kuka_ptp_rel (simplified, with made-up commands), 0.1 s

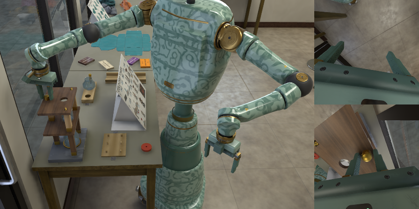R joints 77 26 -64 39 103 -111 -166, 605 -332 309, 0 1 -100, 52 -85 0, 34. L joints 26 79 -47 113 98 -89 58, 331 421 225, 0 0 -100, 0 100 0, 110. Torso joints 502. Base. Camera 1099 753 1051, -62 -53 -58, -67 74 3

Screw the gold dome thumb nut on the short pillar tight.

R: PTP_REL {A1 0.01, A2 -0.03, A3 0.00, A4 -0.06, A5 -0.01, A6 0.01, A7 -0.03}
R: GRIP(0.0)
